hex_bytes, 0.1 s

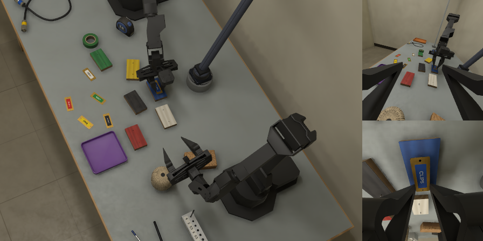R 88 1563 951, 14 94 -31, 91 0 41, 23. L 132 1394 640, -51 16 84, 83 -16 54, 66. Camera 1603, 10 88 46, 99 -11 0

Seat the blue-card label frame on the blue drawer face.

80780080E7FE807800AF7800800800800800800000
